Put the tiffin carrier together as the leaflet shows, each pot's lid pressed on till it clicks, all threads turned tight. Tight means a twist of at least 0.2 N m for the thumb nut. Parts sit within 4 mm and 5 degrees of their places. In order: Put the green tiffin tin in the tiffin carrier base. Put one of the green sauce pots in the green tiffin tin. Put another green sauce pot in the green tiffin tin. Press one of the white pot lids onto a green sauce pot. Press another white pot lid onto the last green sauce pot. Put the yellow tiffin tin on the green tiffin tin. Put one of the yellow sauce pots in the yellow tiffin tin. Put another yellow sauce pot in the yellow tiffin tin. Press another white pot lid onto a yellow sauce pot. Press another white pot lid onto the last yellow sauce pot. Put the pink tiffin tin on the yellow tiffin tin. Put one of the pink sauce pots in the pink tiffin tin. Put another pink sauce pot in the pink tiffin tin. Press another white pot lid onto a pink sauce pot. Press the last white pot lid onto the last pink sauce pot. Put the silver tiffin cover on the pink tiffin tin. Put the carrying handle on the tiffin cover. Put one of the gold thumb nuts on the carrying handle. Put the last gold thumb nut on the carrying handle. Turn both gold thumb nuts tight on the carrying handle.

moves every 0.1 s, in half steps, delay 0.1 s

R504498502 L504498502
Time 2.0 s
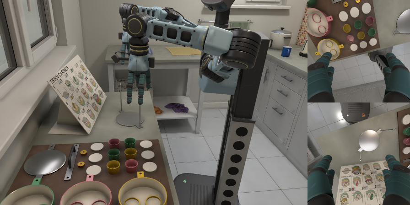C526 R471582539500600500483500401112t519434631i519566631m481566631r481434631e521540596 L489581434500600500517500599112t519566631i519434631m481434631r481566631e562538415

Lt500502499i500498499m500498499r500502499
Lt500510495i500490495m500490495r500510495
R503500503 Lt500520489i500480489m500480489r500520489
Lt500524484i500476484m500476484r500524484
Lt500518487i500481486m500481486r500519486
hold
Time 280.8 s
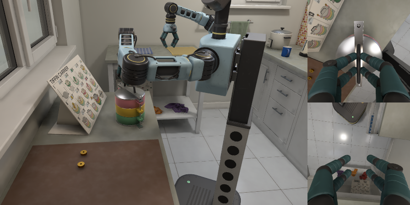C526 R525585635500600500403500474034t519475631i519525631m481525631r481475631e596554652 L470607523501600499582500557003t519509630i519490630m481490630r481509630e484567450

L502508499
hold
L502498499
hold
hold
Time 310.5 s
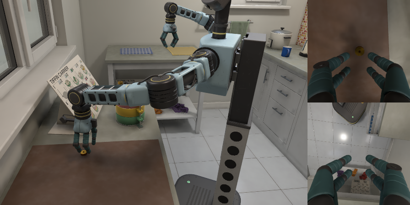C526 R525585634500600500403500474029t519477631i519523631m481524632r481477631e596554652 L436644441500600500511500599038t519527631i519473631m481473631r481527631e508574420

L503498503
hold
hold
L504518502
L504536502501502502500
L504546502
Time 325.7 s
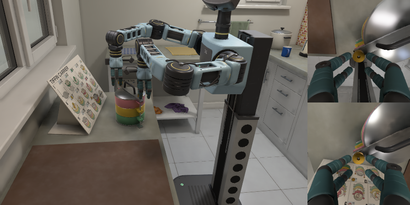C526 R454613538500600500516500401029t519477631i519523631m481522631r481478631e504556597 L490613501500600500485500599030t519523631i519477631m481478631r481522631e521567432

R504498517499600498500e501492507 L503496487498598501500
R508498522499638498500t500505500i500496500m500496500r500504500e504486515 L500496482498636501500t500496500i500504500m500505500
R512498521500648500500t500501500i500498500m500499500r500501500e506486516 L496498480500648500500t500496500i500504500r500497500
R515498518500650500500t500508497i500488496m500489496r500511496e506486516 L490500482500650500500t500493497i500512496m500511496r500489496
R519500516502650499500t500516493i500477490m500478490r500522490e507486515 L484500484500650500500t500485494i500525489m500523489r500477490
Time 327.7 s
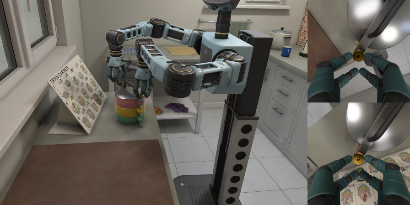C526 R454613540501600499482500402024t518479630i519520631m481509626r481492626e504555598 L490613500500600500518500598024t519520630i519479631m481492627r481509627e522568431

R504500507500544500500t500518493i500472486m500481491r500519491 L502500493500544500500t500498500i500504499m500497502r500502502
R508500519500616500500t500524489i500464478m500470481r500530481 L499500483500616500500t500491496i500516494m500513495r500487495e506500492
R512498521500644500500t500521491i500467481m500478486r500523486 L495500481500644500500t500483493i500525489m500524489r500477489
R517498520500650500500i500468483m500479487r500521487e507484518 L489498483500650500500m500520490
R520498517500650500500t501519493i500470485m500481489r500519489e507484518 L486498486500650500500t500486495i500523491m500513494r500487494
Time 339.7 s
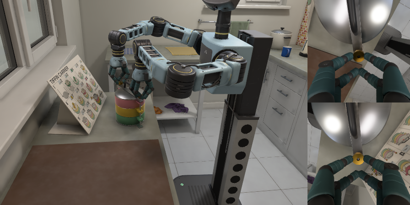C526 R457613544499600500404499472019t518482630i519517630m481505626r481495626e506551603 L487613496500600500596500528020t519518630i519482631m481494627r481506626e523568429

R523498499499634498500t500513496i500480492m500490495r500511495e504486502 L483498504500636500500t500491497i500515495m500505498r500495498
R510498499499552498500t500504499i500493498m500496498r500504498e500496497 L494498502501552502500t500497499i500505498m500502499r500498499
R496498501500458500500t499499500i500501500m500501500r500499500 L510498499501456502500t500501500i500499500m500499500r500501500
R484498500500384500500t500498500i500502500m500502500r500498500 L520498499501384502500t500503500i500497500m500497500r500503500
R480498498500356500500e491526489 L524500503500356500500
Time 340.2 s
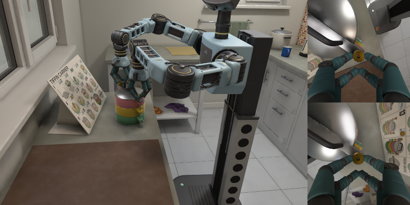C526 R459613544500600500401500516023t518480630i519519631m481507627r481493627e506551603 L486613496500600500599500484023t519519631i519480631m481493627r481507627e523569430

R482500494500350500500e490522482 L522500508500350500500
R482500491500350500500e492520481 L522500510500350500500t500499500
R487500488500350500500t500500499e491518476 L520498514500350500500t500499500m500492502r500507502
R489498483500350500500e492516475 L515498518500350500500t500501500m500490503r500510503
R495500481501350502500e492516475 L511498522500350500500m500490503r500510503
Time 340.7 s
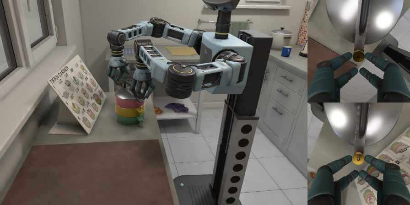C526 R454613542501600500442500419025t518479630i519520631m481508627r481492627e504555600 L490613498500600500558500581026t519520631i519478631m481488628r481512628e523568430

R497498481498366501500t500502501i500501500m500508504r500491504e493510477 L507500520500366500500t500496500i500505500m500498502r500502502
R502500493500448500500e499508493 L504500507500448500500t500496500
R504498507500544500500t500499501 L502500493500544500500t500496501r500498501
R507498518501616502500t500506498i500486496m500489496r500511496e504494515 L499498483500616500500t500494498i500513496m500510497r500490497
R510498521501644502500t500516493i500472488m500475487r500526487e507486518 L493500480500642500500t500486494i500524489m500521490r500479490
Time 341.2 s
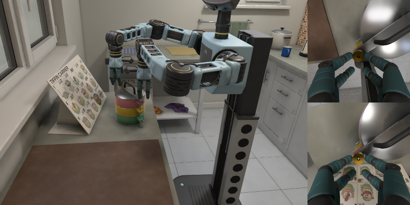C526 R454613540500600500481500402025t518479631i519520631m481515630r481485631e504556599 L490613500500600500519500598022t519519631i519480632m481484631r481516631e522568430

R514498520500650500500t500521491i500467483m500469482r500532481e507482518 L490498482500648500500t500485493i500525488m500521490r500479490
R520498517498650501500t500518492i500472485m500480488r500521487e507482518 L486498486500650500500t500489495i500520491m500509495r500491495
R522498513498650501500t500517493i500474487m500482490r500519489e507486518 L484498490500652500500t500491496i500516493m500504498r500497498
R525498508500650500500t500515495i500476489m500484492r500517491e507484512 L482498494500652500500t500492497i500514494m500503499r500498499
R525498502499650498500t501514495i500477490m500485492r500515492e507482505 L482498500500652500500m500503499
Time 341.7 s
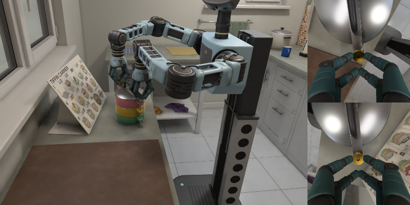C526 R457613543499600500404499472019t518481629i519516630m481505627r481495627e506552603 L487613496500600500596500528020t519518630i519482631m481494627r481506627e523569429

R523498499499634498500t500510497i500483494m500489495r500511495e506482500 L483498504500634500500t500493498i500512496
R510498499500552500500t500504499i500494498m500496498r500504498e502496499 L494498502500552500500t500498500i500504499m500501500r500499500
R497498503500456500500t500499500i500501500m500501500r500499500e496508495 L510498499500456500500t500501500i500499500m500499500r500501500
R486500502500384500500t500498500i500502500m500502500r500498500 L520498499500384500500t500502500i500497500m500498500r500503500
R482500500500356500500 L525498502500356500500i500498500r500502500
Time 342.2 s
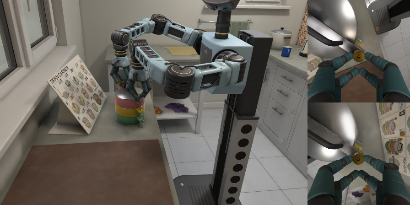C526 R458613544500600500400500505024t518480630i519519631m481507628r481492628e506551604 L486613496500600500600500495024t519520630i519480631m481492627r481508627e523569430

R482500494500350500500e490522482 L524498506500350500500
R481500490500350500500i500500499r500500499e491518476 L522500510500350500500t500499500m500499500
R486498486500350500500e492516475 L519500516500350500500m500496501r500504501
R490498482500350500500e492518475 L515498518500350500500m500495501r500505501
R495500481500350500500i500499500e492518475 L511498522500350500500m500495501r500505501
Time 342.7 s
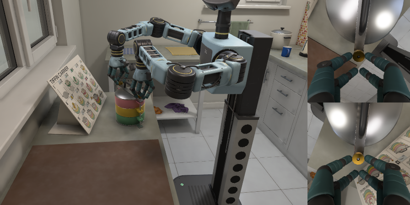C526 R454613541500600500451500413025t518479630i519520630m481508628r481492627e504555600 L490613498500600500549500587025t519520631i519479631m481489628r481512628e523569430

R497500481500366500500t500502501i500497501m500509503r500492503e493514477 L507498520500366500500t500497500i500505500m500495503r500505503
R500500494500448500500r500492504e498506491 L504500507500448500500t500493498i500512496m500506499r500494499
R504498507500544503500t500500501i500502501 L502500493500542500500t500485494i500525489m500520491r500480492
R507498518500616503500t500507498i500489496m500489497r500510497 L499498483498616501500t500480490i500533482m500528484r500472484
R512498521501644502500t501515494i500476489m500475489r500523489e507488518 L496498480498644501500t499482492i500528486m500518490r500482490
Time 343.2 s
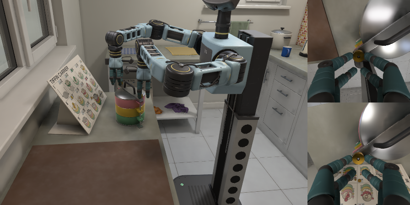C526 R454613540500600500482500402024t518479631i519520631m481515630r481485631e504556599 L490613500500600500518500598020t519518630i519482630m481495626r481506627e522568430

R515498518500650500500t501518492i500472486m500472485r500527485e507482515 L492498481500650500500t499484494i500526489m500515493r500486493e508500494
R520498517500650500500t500515494i500477489m500484491r500516491e509480516 L489498483500650500500t499486495i500524490m500512494r500488494
R523496512500650500500t500513496i500479492m500487494r500513494e507482515 L484496487500650500500t500487495i500522491m500511495r500489495
R524496506500650500500t500511497i500481493m500489495r500511495e507484512 L482498491500652500500t500488496i500520492m500509496r500490496
R524498501500652500500t500510497i500483494m500490496r500510496e508482506 L480498498500652500500t500489497i500519493m500508497r500492497
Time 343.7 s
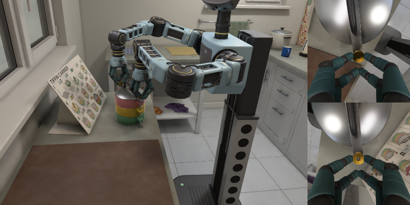C526 R457613544500600500401500483020t518481630i519517631m481505628r481494628e506551603 L487613496500600500599500517019t519517630i519482631m481495627r481506627e523569429

R523498496498634501500t500507498i500488496m500493497r500507497 L483498501500634500500t500492497i500514495m500506497r500494497
R512498498498552501500t500503499i500496499m500498499r500503499 L494498500500552500500t500497499i500505499m500502499r500498499
R496498501499456498500t500499500i500501500m500501500r500499500 L509498498500456500500t500501500i500499500m500499500r500501500
R484498500500384500500t500497500i500503500m500503500r500497500e492518491 L519498497501384502500t500503500i500497500m500497500r500503500
R480498498502358499500t500497500e491518484 L524500501501356502500
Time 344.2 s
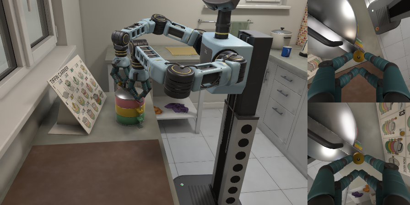C526 R459613544500600500401500515023t518480631i519519631m481507629r481492629e506551604 L485613496500600500599500484023t519519630i519480631m481493628r481508628e523569430

R482500494500350500500i500502499e492516481 L524500506500350500500
R484500490500350500500i500500499m500506500r500494500 L522500510500350500500i500501500
R486500486500348500500t500502500m500510501r500491501 L519498516500350500500t500499500i500501500m500493501r500506501
R489500483500350500500t500501500i500500501m500510502r500490502 L515498518500350500500m500491502r500509502
R495500481500350500500i500501501m500508502e493516477 L512498521500350500500t500500501i500499500m500491502r500509502
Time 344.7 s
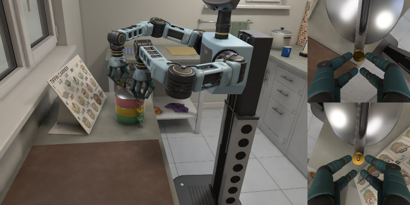C526 R454613542500600500442500419026t518478631i519521630m481515629r481485629e504555600 L490613498500600500559500581025t519520630i519479631m481488628r481512628e523569430

R499500480500358500500e496512480 L508500522500358500500m500494502
R501498486498398501500r500498501e496502483 L504500517500398500500
R502498493r500498501e497504490 L502498509500446500500m500498501r500502501
Rm500501500 Lm500498501r500502501
R503498500501498502500r500499500 L503498500t500501500m500498501r500502501
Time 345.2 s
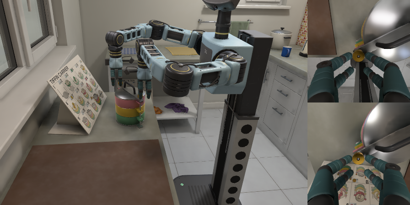C526 R454613538500600500516500401027t518478631i519521631m481520631r481479631e503556597 L490613501500600500484500599026t519521631i519478631m481481630r481520630e521568432

Rm500501500
Lm500498500
R503500503500508500500t500504500i500495500m500496500r500505500 L503500500500508500500t500495500i500505500m500504500r500496500
R502500509500548500500 L502500493500550500500
R503500516500596500500t500501500m500496500 L501500486500596500500t500498500i500502500m500501500r500499500
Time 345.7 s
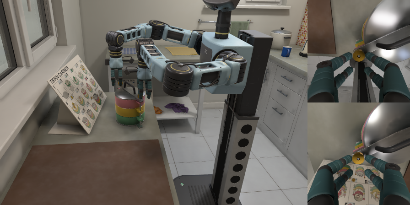C526 R454613539500600500513500401023t518480631i519520631m481519631r481481631e503556597 L491613501500600500487500599024t519520631i519480631m481481631r481519631e521568432

R507498520500634500500t500507497i500487495m500488496r500512495e504490515 L497500481500632500500t500493497i500511496m500510496r500491496e510500487
R511498522500648500500t500516494i500475488m500477490r500523489e507484518 L493498480500646500500t500487494i500521491m500519492r500482492
R515498518498650501500t500519492i500471485m500476487r500525487e508480519 L490498482500650500500t500486494i500522490m500519491r500481492
R519498516498650501500t500517493i500474487m500486492r500514492e507484518 L486498486500652500500t500486495i500522491m500513494
R523498512500650500500t500517494i500475489m500488494r500511494e507484515 L484498490500652500500t499487495i500520492m500507497r500493497
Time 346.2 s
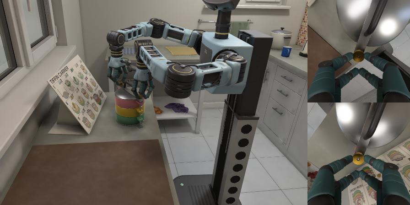C526 R455614543500600500425500433019t518482630i519517631m481506626r481495626e505553602 L489614497500600500574500567020t519517630i519482631m481495626r481506626e523569429

R525496508500650500500t501515495i500477490m500490496r500509496e506484510 L482496494500652500500t499488496i500519493m500505498r500494498
R525496502500650500500t501514495i500478491m500492496r500508496e507482505 L480498498501650502500t500489496i500518493r500495498
R521498498500634500500t500510497i500483494m500494497r500506497e507484502 L481498503501634502500t500492498i500513496m500503499r500497499
R510498499500552500500t500504499i500494498m500498499r500502499e502496499 L494498502501552502500t500497499i500505498m500501499r500499499
R496498501499458498500t499499500i500501500m500501500r500499500e496508495 L508498501500456500500t500501500i500499500m500499500r500501500
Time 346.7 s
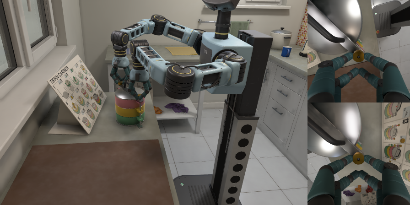C526 R460614543500600501406500534021t518481630i519518631m481507627r481494627e506550604 L485613496500600500594500465021t519518631i519481631m481494627r481507627e522569430

R484498500500384500500t500497500i500503500m500503500r500497500 L520498499500384500500t500503500i500497500m500497500r500503500
R480498498500358500500 L525498502500356500500
R481500495500350500500e490522482 L524500506500350500500
R482500491500350500500e490520479 L522500510500350500500t500499499m500498500r500503500
R486500486500350500500t500501500m500505501r500495501e493518480 L519500516500350500500t500499500i500501500m500492502r500507502
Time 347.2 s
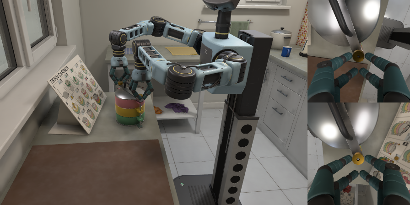C526 R456613543500600500412500452026t518478631i519521631m481509627r481492627e505554601 L488613497500600500588500548026t518521631i519478631m481491627r481509627e523569429

R490500482500350500500m500507502r500493502e492518475 L515498518500350500500t500501500m500491503r500509503
R495500481500348500500e492516475 L511498522500348500500m500492503r500507503
R497498481500366500500i500495500m500504503r500496504e495512478 L507498520500366500500t500496501i500504501m500498503r500502503
R500498494500448500500t500505499i500489497m500495500r500504500e498506491 L504498507500448500500t500496501i500504501
R504498507500544500500t500515495i500476490m500480492r500519492 L502500493500544500500t500498500i500501500m500499501r500501501
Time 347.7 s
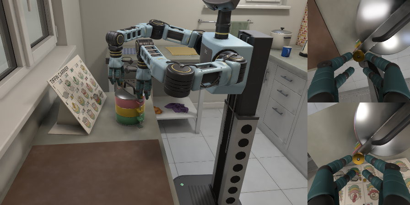C526 R453614539500600500501500400023t518479631i519518631m481515630r481485630e503556597 L490613501500600500499500600023t518519632i519480632m481483631r481517631e521568431

R508498519500616500500t500523490i500466481m500469482r500530482e504492515 L499500483500616500500t500492496i500515494m500512495r500488495
R512498521500644500500t500520491i500469483m500477486r500522487e507484518 L495500481500644500500t500484493i500526488m500523489r500477489
R515498518500650500500t501519493i500471486m500483491r500516492 L490498482500650500500t500485494i500524489r500480490
R519498516500650500500t501516494i500474488m500486493r500514494 L487496485500650500500i500523490m500512495r500489495
R523498512500650500500t501515495i500476489m500488494r500512494e507484515 L484498490500650500500t500488496i500521492m500507497r500493498
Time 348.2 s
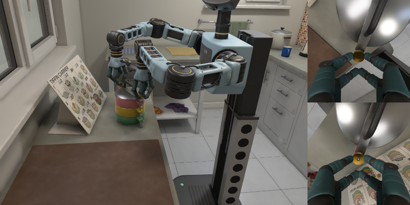C526 R455614543500600500425500433019t518482630i519517631m481505627r481495627e505554602 L489614497500600500575500566019t519518630i519482631m481494626r481506626e523569429

R525498508500650500500t500514495i500478490m500490495r500510495e507482512 L482498494500650500500t500489496i500519493m500506498r500495498
R525498502500652500500t500513496i500480492m500491496r500508496e508478506 L480498498500652500500i500517493m500504498r500496498
R523498496500634500500t500509497i500485494m500494497r500506497 L483498501500636500500t500493498i500512496m500503499r500497499
R512498498500552500500t500503499i500495498m500498499r500502499 L496498501500552500500t500498500i500504499m500501500r500499500
R496498501500456500500t500499500i500501500m500501500r500499500 L510498499501456502500t500501500i500499500m500499500r500501500e503494497
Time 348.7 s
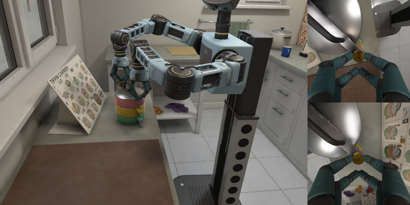C526 R460614544500600500406500534020t518481630i519518631m481506628r481494627e506550604 L485614496500600500594500465021t519518631i519481631m481494628r481507627e522570431

R486498502500384500500t500497500i500503500m500503500r500497500 L520498499501384502500t500503500i500497500m500497500r500503500
R480498498500356500500 L524498501500356500500i500497500
R481500495500350500500e492522481 L524500506500350500500r500502500
R482500491500350500500t500501500m500506501r500493501e492520478 L522500510500350500500t500499500i500500499m500494501r500506501e500496503
R486500486500350500500m500509502r500491502e493518477 L519498516500350500500t500499500m500491502r500508502e500492506
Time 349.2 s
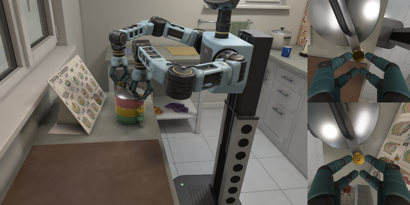C526 R455614543500600500418500442026t518479630i519521631m481510628r481490627e505554602 L489614497500600500582500558027t519521631i519478631m481490628r481511628e523569429

R490498482500350500500t500500501m500509503r500491503e492518475 L515498518500350500500t500501500m500491503r500509503
R495500481500350500500m500506502r500494502e494512474 L511498522500348500500t500501500m500493502
R497500481498366501500t500504501i500495500m500500502r500499502 L507500520500366500500t500496501i500504501m500500502r500500502
R500500494498448501500t500501500i500499500m500501501r500498501 L504500507500448500500t500496500
R504498507501544502500t500507497i500489496m500490497r500510497 L502500493500544500500t500496500i500504500
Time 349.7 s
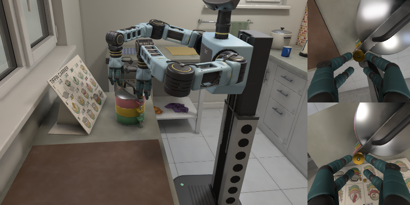C526 R454614539500600500499500400023t518480632i519519631m481518631r481482630e503556598 L490613500500600500501500600024t519519631i519480631m481482631r481518631e522568431

R507498518501616502500t500516493i500477490m500478490r500522490e504494515 L499498483500616500500t500492497i500513495m500511496r500489496
R511498519500644500500t500519491i500471485m500473485r500527486e506486516 L495498481500644500500t500484493i500524489m500522489r500478489
R515496518500650500500t500517493i500473487m500482490r500517491e507484518 L490498482500650500500m500519490r500481490
R519496516500650500500i500475489m500487494r500513494e508486519 L486498486500650500500t500489496i500518493m500507497r500493497
R522496510500650500500t500516494i500476489m500488495r500512495e507484515 L483498489500650500500t500492497i500515494m500502499r500498499
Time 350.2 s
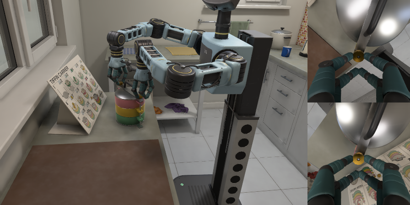C526 R455614543500600500425500433019t518482630i519517630m481505626r481494626e505554602 L489614497500600500575500566019t519517630i519482631m481494627r481506626e523569429

R524496506500650500500t500515495i500477490m500489495r500511495e507484512 L481498493500650500500t500493497i500513495m500501500r500499500
R524496501500652500500t500514495i500478490m500490495r500510495e508480506 L480498498500650500500t500493498i500511496m500500499r500499500
R521498498500636500500t500511497i500484494m500493497r500507497e507482502 L483498504501634502500t500495498i500508497m500500499r500499500
R510498499500552500500t500504499i500494498m500498499r500502499e502494499 L494498502501552502500t500498500i500503499m500501500r500499500
R497498503500456500500t500499500i500501500m500501500r500499500e497508497 L510498499501458502500t500501500i500499500m500499500r500501500
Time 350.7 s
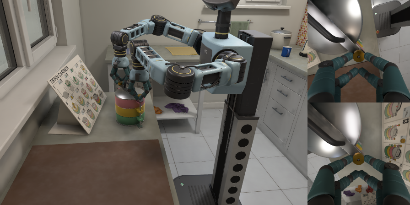C526 R459614543500600501406500533020t518481631i519518630m481506627r481494627e506550604 L485614496500600500595500468021t519518631i519481631m481492627r481507627e522569430

R484498503499384498500t500497500i500503500m500503500r500497500 L520498499500384500500t500503500i500497500m500498500r500503500
R482498500499358498500 L525498502500356500500i500497500m500498500r500503500
R481500495500350500500e490520482 L524498506500350500500m500498500
R484500490500350500500i500499500e492516478 L522500510500350500500t500499500i500501500m500494501r500506501
R486500486498348501500t500502500i500499500m500507502r500493502e491512474 L519500516500350500500t500499500i500501500m500491503r500509502
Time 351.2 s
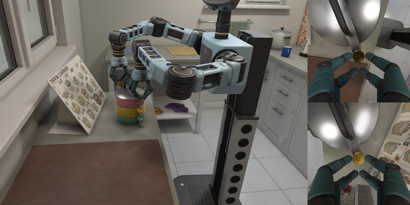C526 R456614543500600500412500452026t518478631i519521631m481509627r481491627e505554602 L488613497500600500588500548027t519521631i519478631m481490627r481510628e523569429

R489500483500350500500t500501500i500501500m500510503r500490503 L515500518500350500500t500500501m500491503r500509503
R495498481500350500500m500510503r500490503 L511498522500350500500t500501500m500493502r500507502e490492513
R499498480500358500500 L507498520500358500500m500496501e490492513
R501500486498398501500r500497501 L504498515500398500500r500503501e492492512
L504498507500446500500
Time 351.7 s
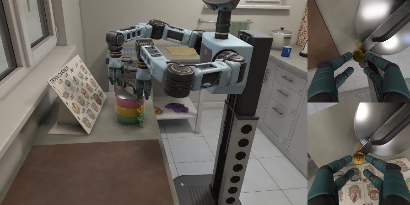C526 R454614539501600500509500400026t518479631i519521631m481519631r481481630e503556597 L490613501500600500492500600026t519521631i519479631m481480630r481520630e521568432

R502498499t501500500
R503498500r500499500 Lm500499501
Rm500501500
R503500503500508500500t500504500i500496500m500497500r500503500 L502500499500508500500t500496500i500505500m500504500r500495500
R502500509500548500500 L502500493500550500500m500505500
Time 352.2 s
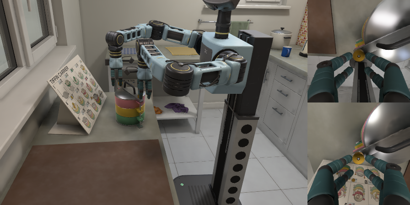C526 R454614539500600500516500401026t519479631i519521631m481520631r481480631e503557597 L491613501500600500484500599026t519521631i519479631m481479631r481521631e521568432

R504498515500596500500t500499500 L501500486500598500500t500496500m500504500r500496500
R508498519501634502500t500504498i500494498m500494498r500505498e503488510 L497500481500634500500t500493498i500512496m500511496r500489496
R511498519500648500500t500514495i500481492m500482492r500518493e506482513 L493500480500646500500t500486494i500524489m500521490r500479490
R514498520500650500500t500522491i500471485m500472485r500527486 L489498483500650500500t500484493i500527487m500522489r500479489
R517498517500650500500 L486498486500650500500t500488495i500522490m500511495r500490495
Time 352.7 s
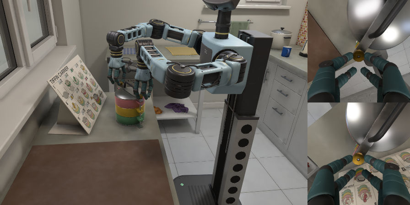C526 R455614542500600500442500419020t519481630i519517630m481507627r481492627e504554601 L490614498500600500558500581020t519518630i519482631m481494626r481506626e523569430

R519498513500650500500i500473487m500485492r500515492 L482498491500652500500t500490496i500519492m500505498r500495498
R521498509500652500500t500517493i500475489m500488494r500512494e507482512 L481498495500650500500t500491496i500518492m500504498r500496498
R522498505498652501500t500515494i500478490m500490495r500510495e507476505 L480498501500652500500t500491497i500516494m500503499r500497499
R521498500500634500500t500511496i500484494m500493497r500507497 L483498504500634500500t500493498i500512496m500502499r500498499
R510498502500552500500t500504499i500494498m500498499r500503499 L497498503500552500500t500498500i500504499m500501500r500499500
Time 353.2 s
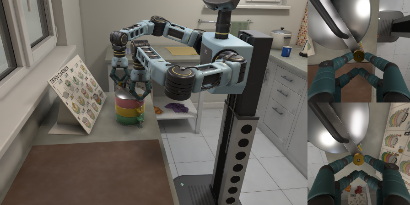C526 R459614543500600500401500516019t519482630i519517630m481505626r481494627e506550604 L485614496500600500599500484020t519518630i519482631m481494627r481506627e522570430

R497498505500456500500t500499500i500501500m500501500r500499500 L510498499498456501500t500501500i500499500m500499500r500501500e505492496
R485498504500384500500t500497500i500502500m500502500r500498500 L521498500498384501500t500503500i500497500m500497500r500503500
R482498500500356500500e491520486 L524498503500358500500
R481498495500350500500e490520482 L522500508500350500500
R482500491500350500500e490518479 L522500510500350500500t500498500
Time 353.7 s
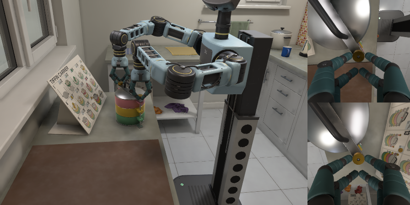C526 R457614543500600500404500472025t519479630i519520631m481507627r481492627e505553602 L487613496500600500596500527027t519521631i519479631m481491627r481509627e523569429

R486500486500350500500e491518476 L519500513500348500500t500499500m500494502r500506502
R489500483500350500500i500499500e492516475 L515498518500350500500m500491503r500509503
R495498478500350500500e494514474 L511498522500350500500t500501500m500491503r500509503
R497500481500366500500t500503501i500496501m500509505r500492504e495514478 L507498520500366500500t500496501i500505500m500497503r500503503
R502500493500448500500e498508491 L504500507500448500500
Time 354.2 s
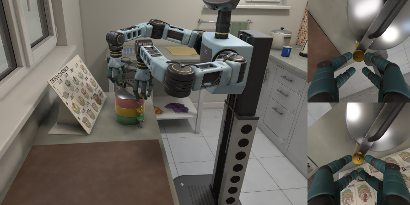C526 R454614540500600500492500400024t519479631i519519631m481509628r481490628e503556598 L490614500500600500508500600025t519520631i519479631m481482630r481518630e522568431

R504498507500544500500t500503499i500494498m500501501r500500501 L502500493500544500500t499500500i500501500m500499501r500501501
R508498519500616500500t500511495i500482492m500484493r500516493e504490515 L499500483500616500500t500494497i500511496m500509496r500491496
R511498522501644502500t500516493i500474487m500475487r500524488e507486518 L496498480500644500500t500488495i500520492m500518492r500482492
R515498518501650502500t500514495i500478490m500483492r500517492e507484518 L490498482501650502500t500488495i500520492m500518492r500482492
R519498516500650500500r500513494e508486519 L486498486501650502500t500487496i500521492m500513495r500487495
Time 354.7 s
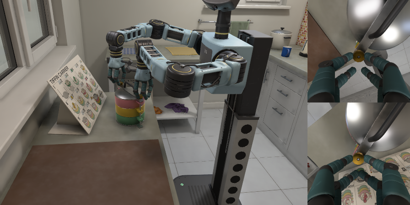C526 R454614542500600500442500419019t519481630i519517630m481505627r481494627e504555601 L490614498500600500558500581020t519518630i519482631m481493627r481507627e523569429

R523498512498650501500t500512496i500480492m500489495r500511495e506486516 L484498490501650502500i500519492m500507497r500493497
R525498508498650501500i500482492m500490495r500510495e507480512 L482498494498650501500t500489496i500518493m500506498r500494498
R525498502500650500500t500511497i500483493m500491496r500509496 L482498500498650501500t500490496i500516494m500504498r500496498
R521498498500634500500t500508497i500487495m500494497r500506497 L483498504500634500500t500493498i500512496m500503499r500498499
R510498499500552500500t500503499i500495499m500498499r500502499 L494498502500552500500t500498500i500504499m500501500r500499500
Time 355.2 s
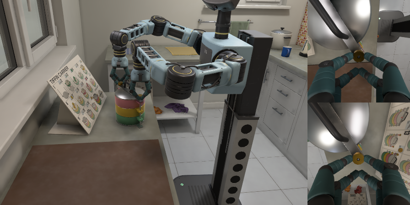C526 R459614544500600500403500525020t519481630i519517631m481506628r481494628e506551604 L485614496500600500597500475020t519518630i519482631m481494627r481506627e522569430

R496498501500458500500t500499500i500501500m500501500r500499500e496510495 L510498499500458500500t500501500i500499500m500499500r500501500
R486498502499384498500t500497500i500503500m500503500r500497500 L520498499500386500500t500503500i500497500m500497500r500503500
R480498498500356500500e493520488 L524498501500358500500i500497500m500497500
R482500494500350500500e490516479 L524500506500350500500t500502500
R484500490500350500500m500505501r500494501 L522500510500348500500t500499500m500497500r500503500
